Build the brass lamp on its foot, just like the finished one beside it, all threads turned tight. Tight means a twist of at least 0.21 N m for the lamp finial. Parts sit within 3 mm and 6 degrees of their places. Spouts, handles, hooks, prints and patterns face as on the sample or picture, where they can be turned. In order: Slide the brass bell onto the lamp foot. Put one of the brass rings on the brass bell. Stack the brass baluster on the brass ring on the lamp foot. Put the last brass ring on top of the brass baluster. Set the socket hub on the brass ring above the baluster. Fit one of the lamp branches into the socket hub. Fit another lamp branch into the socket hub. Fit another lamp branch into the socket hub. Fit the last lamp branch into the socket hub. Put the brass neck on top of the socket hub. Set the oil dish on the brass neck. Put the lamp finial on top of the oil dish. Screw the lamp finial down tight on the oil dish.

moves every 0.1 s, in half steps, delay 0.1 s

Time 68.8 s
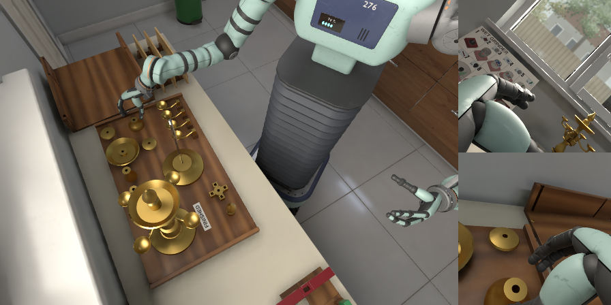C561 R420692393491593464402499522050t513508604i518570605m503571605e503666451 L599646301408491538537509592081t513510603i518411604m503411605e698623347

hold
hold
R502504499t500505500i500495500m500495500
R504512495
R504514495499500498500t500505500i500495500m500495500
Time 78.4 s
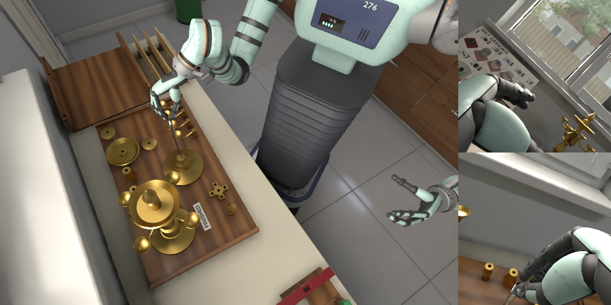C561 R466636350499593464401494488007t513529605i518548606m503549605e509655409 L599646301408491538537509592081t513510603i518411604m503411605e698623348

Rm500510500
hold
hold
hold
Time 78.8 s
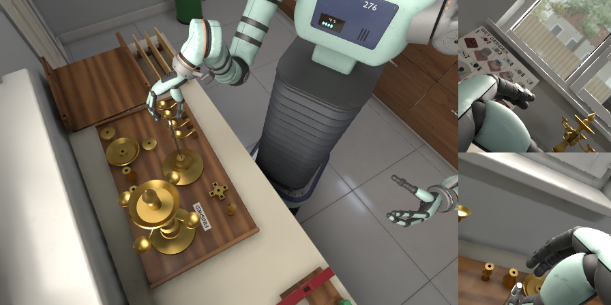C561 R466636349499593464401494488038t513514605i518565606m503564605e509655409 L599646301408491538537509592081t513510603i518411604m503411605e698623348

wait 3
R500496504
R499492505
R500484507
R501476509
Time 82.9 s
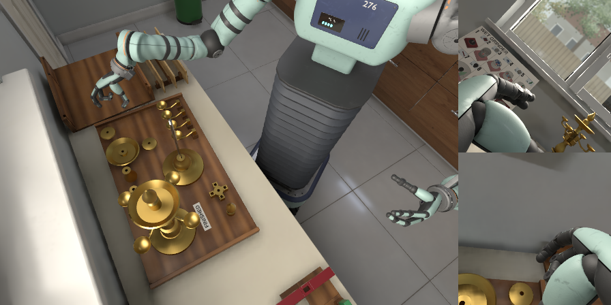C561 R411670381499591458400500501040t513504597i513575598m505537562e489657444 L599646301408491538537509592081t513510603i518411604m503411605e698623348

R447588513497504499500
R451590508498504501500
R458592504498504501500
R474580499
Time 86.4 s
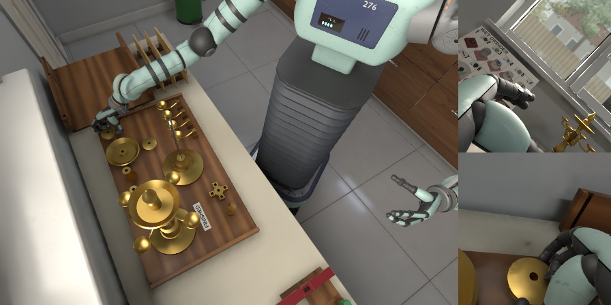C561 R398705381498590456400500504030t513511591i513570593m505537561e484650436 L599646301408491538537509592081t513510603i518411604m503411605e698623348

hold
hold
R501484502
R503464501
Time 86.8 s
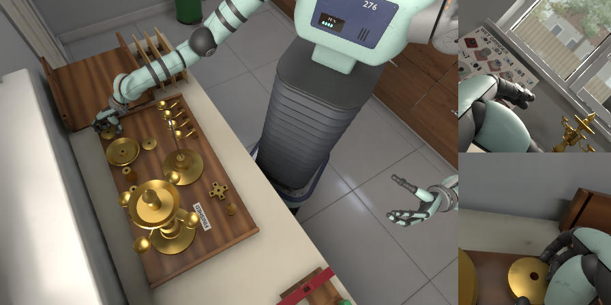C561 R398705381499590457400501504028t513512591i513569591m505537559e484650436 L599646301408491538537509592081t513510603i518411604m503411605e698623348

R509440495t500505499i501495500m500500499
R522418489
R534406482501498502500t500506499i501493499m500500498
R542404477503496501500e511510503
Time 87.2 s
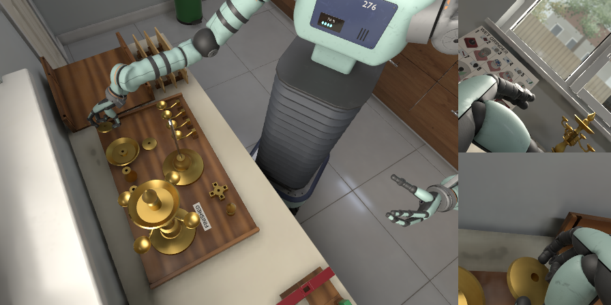C561 R401691379498590457400500504028t513513591i513569592m505537558e486653439 L599646301408491538537509592081t513510603i518411604m503411605e698623348

R547404474t501507498i501492498
R552406471502496499500
R556408469503496498500t500508498i501490498m500500498
R559410469504496500500
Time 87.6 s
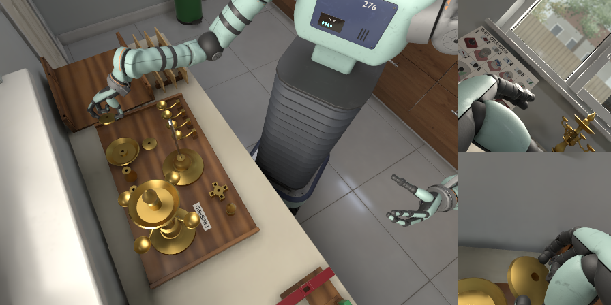C561 R413669372499591459400500502027t514513591i513569592m505537556e490655436 L599646301408491538537509592081t513510603i518411604m503411605e698623348

R563414469504494500500t500509498i502489498
R564418466503494498500
R567420467504494500500t500510497i502487497m500501498
R570424465504494500500
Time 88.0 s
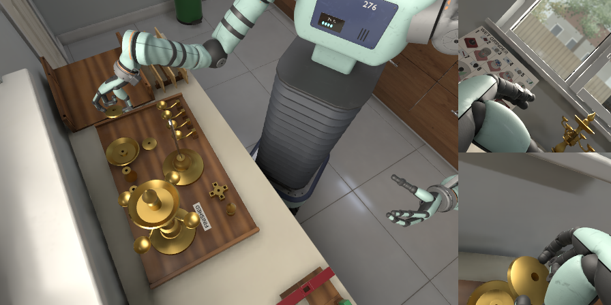C561 R427652365501592462400500498027t514513591i513569592m505537554e493655425 L599646301408491538537509592081t513510603i518411604m503411605e698623348

R573428466504494500500
R576430464506494499500e528480434
R581436463506492499500e525478441
R583442464507492500500e529478443
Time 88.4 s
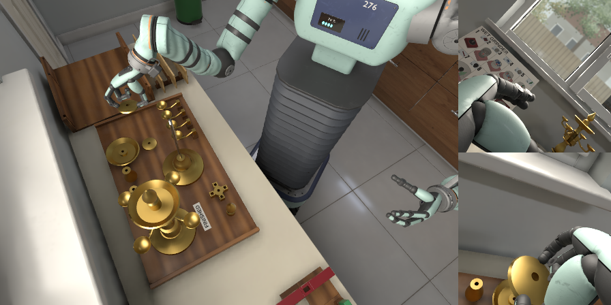C561 R444638357502594465400500494027t514514591i513569593m505538553e499651412 L599646301408491538537509592081t513510603i518411604m503411605e698623348

R586452465507492500500e543482439
R589462465506492499500e557484440
R582482469504494500500e558494456
R570500477504496500500e548504478
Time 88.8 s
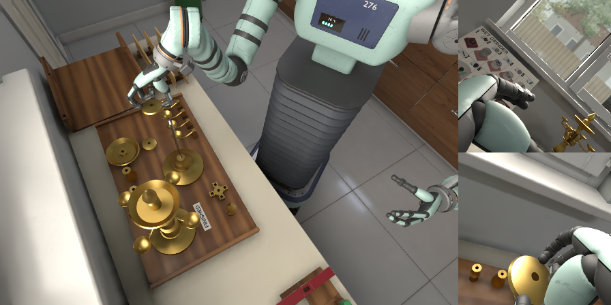C561 R462631350503595469401500489027t514514591i513569593m505538553e510649401 L599646301408491538537509592081t513510603i518411604m503411605e698623348

R543516486
R517524497502498499500
R502518503
hold
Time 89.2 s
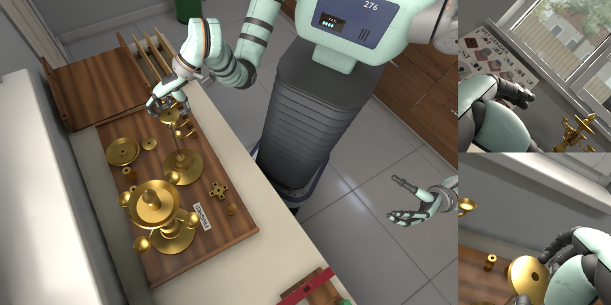C561 R468635348504596471401500488027t514514591i513569593m505538553e514652402 L599646301408491538537509592081t513510603i518411604m503411605e698623348

hold
hold
hold
hold
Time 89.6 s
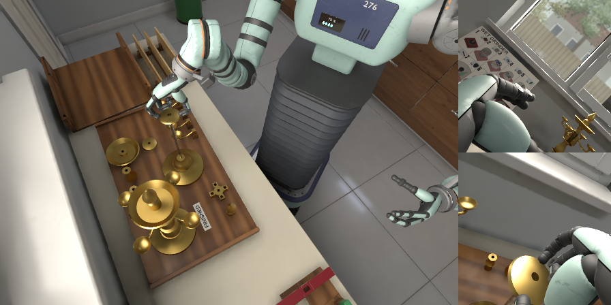C561 R468635348504596471401500487027t514514591i513569593m505538553e514652402 L599646301408491538537509592081t513510603i518411604m503411605e698623348

hold
R499496505
hold
R499496503t499510496
hold
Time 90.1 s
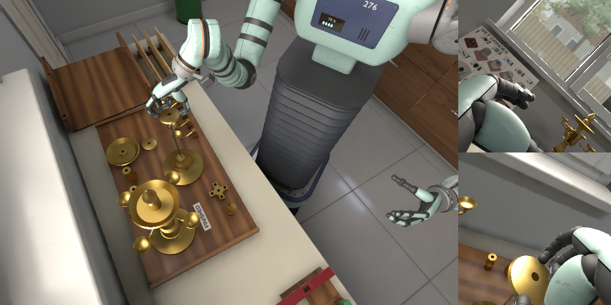C561 R468635348504596471401500487027t514514591i513569593m505538553e514652402 L599646301408491538537509592081t513510603i518411604m503411605e698623348

hold
R499498503508500505500
R499500503517500509500
R498500501517500509500
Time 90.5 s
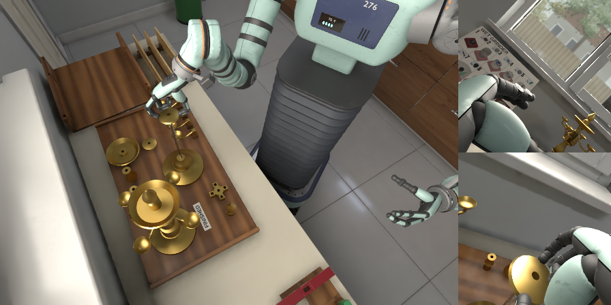C561 R468636348502597475401498487027t514515591i513570593m505538553e514651401 L599646301408491538537509592081t513510603i518411604m503411605e698623348

R498498501514500508500
hold
hold
R500500504
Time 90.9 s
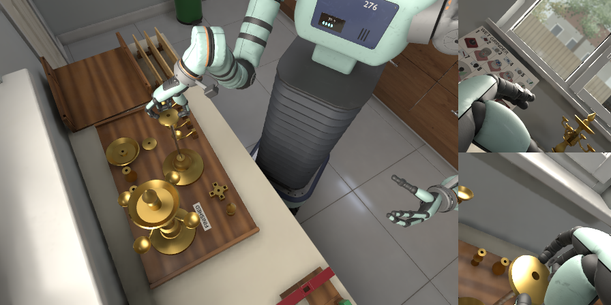C561 R467636348498599484401495487027t514515591i513570593m505538553e513650401 L599646301408491538537509592081t513510603i518411604m503411605e698623348

R500502504
R499504503
R499506503
R499506503
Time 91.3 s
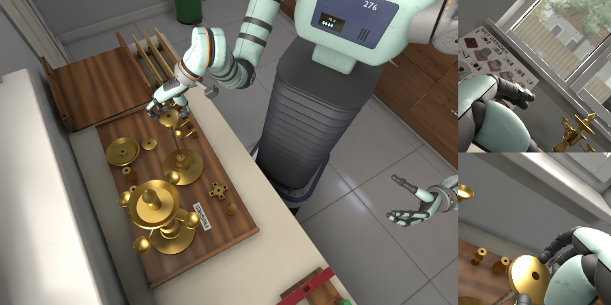C561 R467637348498599484401495487027t514515591i513570593m505538553e513651402 L599646301408491538537509592081t513510603i518411604m503411605e698623348

R500506504
hold
hold
hold
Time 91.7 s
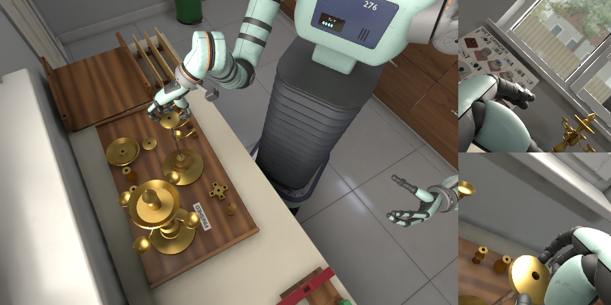C561 R468639348498599484401495487027t514515591i513570593m505538553e513652403 L599646301408491538537509592081t513510603i518411604m503411605e698623348

R499506503499500503500
R499516503496500505500
R500520504487500501500
R499524505480500498500e483524545
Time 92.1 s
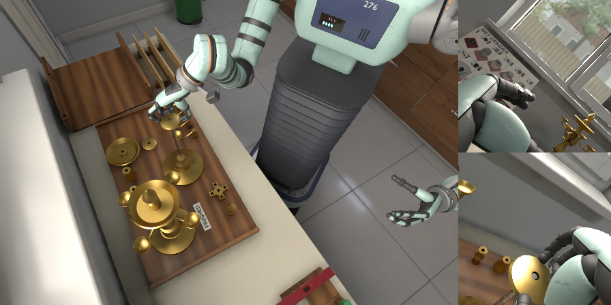C561 R468642348495598481401493487027t514515591i513570593m505538553e512655407 L599646301408491538537509592081t513510603i518411604m503411605e698623348

R499532505475500497500e470528562
R499544505474500495500e465528577
R499566505484500496500e472526578
R498586504e493524567
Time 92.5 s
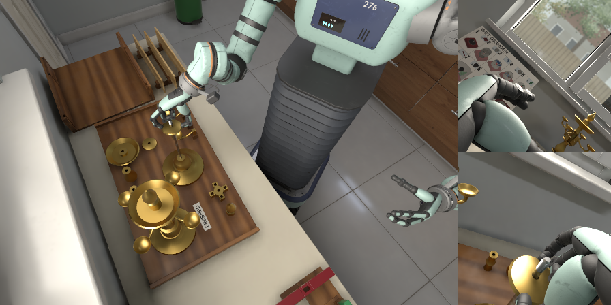C561 R468649348497594466401493489026t514515591i513570593m505538553e507660418 L599646301408491538537509592081t513510603i518411604m503411605e698623348

R499594503e502522557
R499594503
R498592504
R498586504
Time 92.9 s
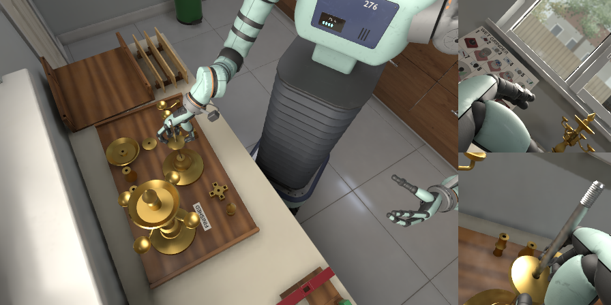C561 R468671348498593464401494489026t513515590i512570593m505538553e506665433 L599646301408491538537509592081t513510603i518411604m503411605e698623347

R498568504
R498548504
R498532504
R498518504498500501500
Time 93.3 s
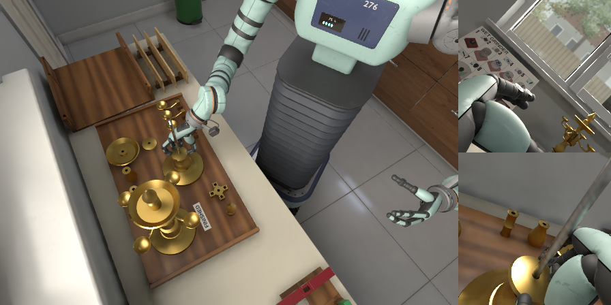C561 R468685348498593464401494488026t513515590i513570593m505538553e506666437 L599646301408491538537509592081t513510603i518411604m503411605e698623347

R499508503e492498507
hold
hold
hold
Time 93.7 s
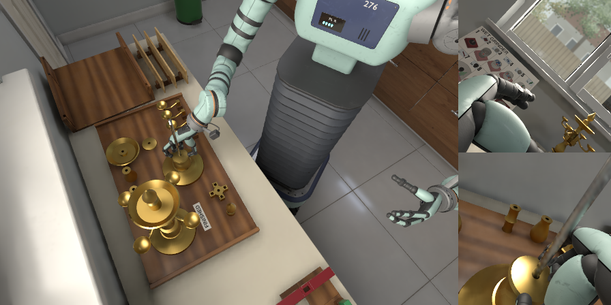C561 R468687348498593463401493488026t513515590i513570593m505538553e505665438 L599646301408491538537509592081t513510603i518411604m503411605e698623347

Rt499505498i501493499
Rt501500500i500499500
Rt499499500i500501501
Rt499498501i500502503
Rt500498501i500503504
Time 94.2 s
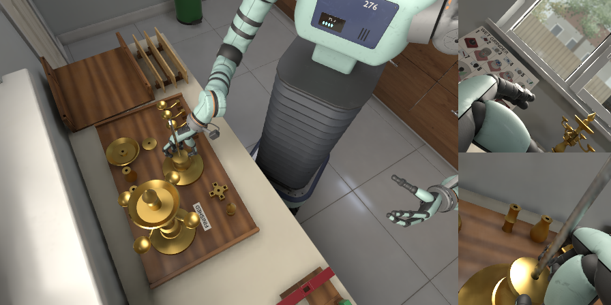C561 R468687348498593463401493489028t513514591i513571593m505538553e505666438 L599646301408491538537509592081t513510603i518411604m503411605e698623348

R499498503t500497501i500503504
Rt501493507i500507509m500499503
Rt500489510i500505506m500500505
Ri501502502m500500505
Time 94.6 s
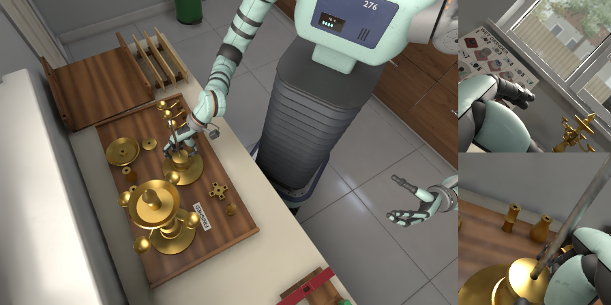C561 R468687348498593463401493489034t513510593i512576600m505538554e505666438 L599646301408491538537509592081t513510603i518411604m503411605e698623348

Rt499494504i500499499m500500505
Ri500500499m500499504
Rm500499504
R499496503t500499500
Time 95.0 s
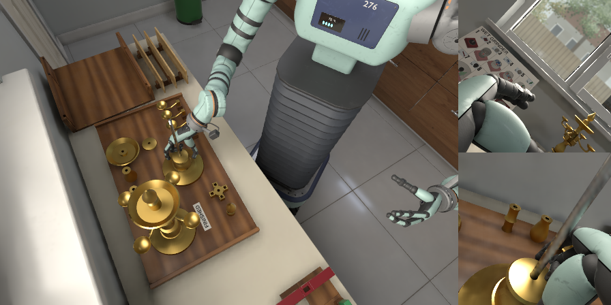C561 R468687348498593463401493489044t513501601i513578602m505537560e505666438 L599646301408491538537509592081t513510603i518411604m503411605e698623348

R500496504
R501492509
R499486514
R499480522
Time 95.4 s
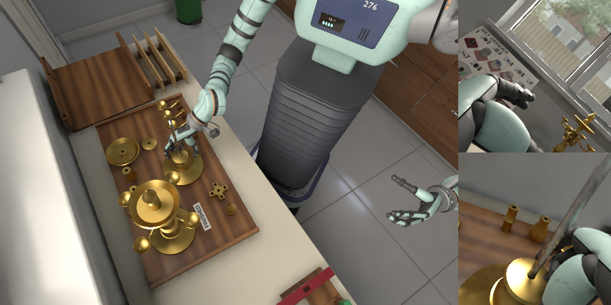C561 R468685349498593463401493489045t513500601i513579602m505536562e506666439 L599646301408491538537509592081t513510603i518411604m503411605e698623348

R502478527
R503478524
R500482519
R498488513
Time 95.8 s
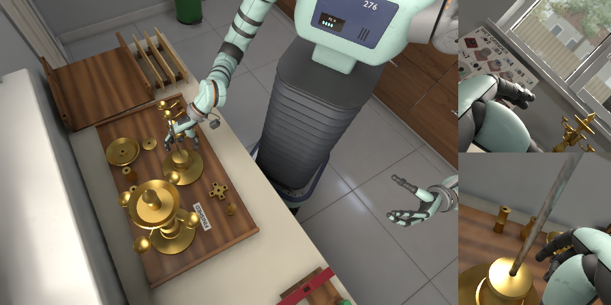C561 R468681354498593463401493488045t513500601i513579602m505536562e507667442 L599646301408491538537509592081t513510603i518411604m503411605e698623348

hold
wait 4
Rt500499500i501502501m500500503
Rt500495502i502505503m499504519
Rt500492502i504505503m498522536
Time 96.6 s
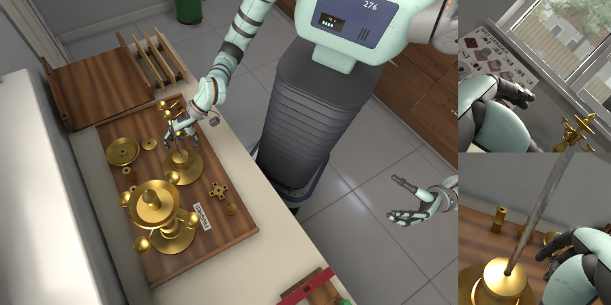C561 R468681354498593463401493489045t513500601i513579602m505536563e507667443 L599646301408491538537509592081t513510603i518411604m503411605e698623348

Rt501491502i504508501m499544538
Rt500495500i502504500m499545523
Rt500497500i502503500m500533508
Rm500517500
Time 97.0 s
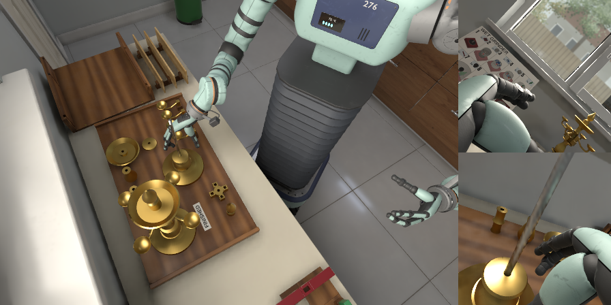C561 R468681354498593463401493489081t513490603i517588604m503578605e507667443 L599646301408491538537509592081t513510603i518411604m503411605e698623347

hold
R499496505t500504501i500498501m500497500
R492486514t500509501i500493501m500489500
R482474525t500512501i500488500m500488500
